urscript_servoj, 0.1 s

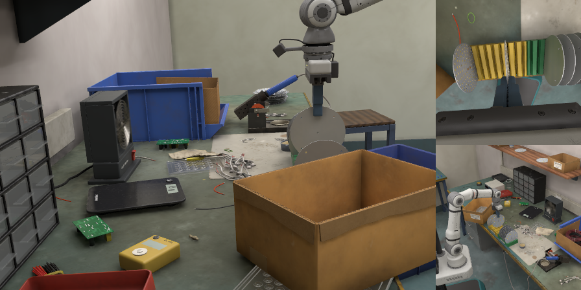R joints -26 9 100 0 70 9, 477 205 941, 1 -1 -100, 29 -96 1, 1. Torso joints 295. Camera 250 1390 1201, 36 -89 -27, -93 -36 -5
servoj([-0.4605, 0.1639, 1.7526, -0.0080, 1.2230, 0.1639])
rq_move(254)
set_torso([0.295])

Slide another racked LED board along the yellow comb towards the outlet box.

servoj([-0.3510, 0.1492, 1.7694, -0.0121, 1.2206, 0.0560])
rq_move(255)
